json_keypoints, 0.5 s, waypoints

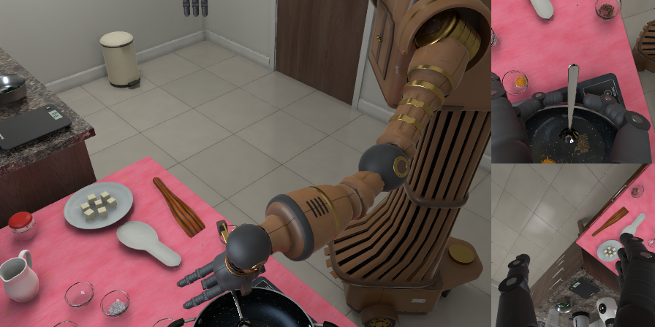R 666 32 528, 0 0 -100, 0 100 0, 126, tips 0 -75 145, 23 74 147, 0 74 147, -23 74 147. L 552 647 141, 19 -36 -91, -92 -40 -3, 27, tips 0 23 129, 23 -101 131, 0 -21 131, -23 -100 131. Camera 485 1210 921, 4 -78 -63, -100 -4 -1
{"right": {"points": [666.0, 31.8, 648.4, 666.0, -41.3, 528.4, 666.1, 104.8, 528.4], "thumb": [0.0, -75.3, 145.1], "index": [23.0, 73.6, 146.7], "middle": [0.0, 73.6, 146.7], "ring": [-23.0, 73.6, 146.7]}, "left": {"points": [529.9, 690.2, 250.4, 530.9, 637.6, 140.0, 573.8, 656.1, 141.5], "thumb": [0.0, 23.1, 129.3], "index": [23.0, -101.0, 130.7], "middle": [0.0, -21.4, 130.9], "ring": [-23.0, -100.1, 131.4]}}

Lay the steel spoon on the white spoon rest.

{"right": {"points": [665.8, 31.8, 648.2, 665.8, -41.3, 528.2, 665.7, 104.8, 528.2]}, "left": {"points": [531.7, 692.2, 250.4, 537.6, 641.8, 140.2, 570.9, 656.1, 141.4], "thumb": [0.0, 18.1, 129.3], "index": [23.0, -103.2, 128.5], "middle": [0.0, -16.4, 130.9], "ring": [-23.0, -103.1, 129.4]}}
